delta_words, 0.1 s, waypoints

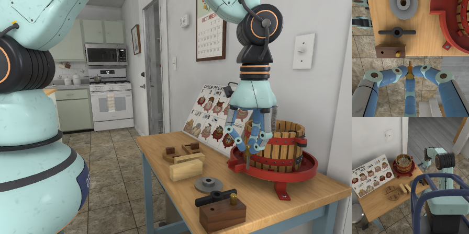R 164 174 447, -1 100 0, 99 1 -15, 11, tips 0 -14 146, 11 6 146, -12 7 145. Base. Camera 351, 0 22 97, 100 2 0

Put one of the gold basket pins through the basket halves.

R right 25 up 12 away 12 tipright 1 close 11t500508496i489493494m510495495 B501500500
